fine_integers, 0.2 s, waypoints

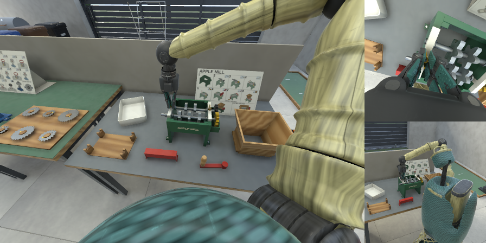R 624 -137 217, 0 1 -100, -40 -92 0, 10. Base. Head -19 46. Camera 126 -27 600, 66 -23 -72, -32 -95 0
62364,-13723,21664,-30709,6420,90,987,0,0,0,-3306,7992

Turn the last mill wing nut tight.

62316,-13636,21839,-28543,13189,85,0,-6,3,-2,-3302,7993
